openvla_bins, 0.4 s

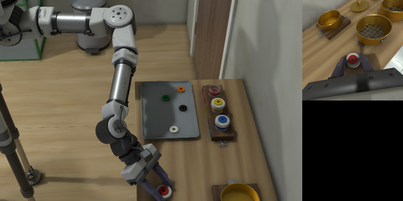R 33 245 1094, 62 75 23, -53 61 -59, 43. Base. Camera 975, 0 -70 -72

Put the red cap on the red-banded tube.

129 121 124 128 128 128 71 128 128 128
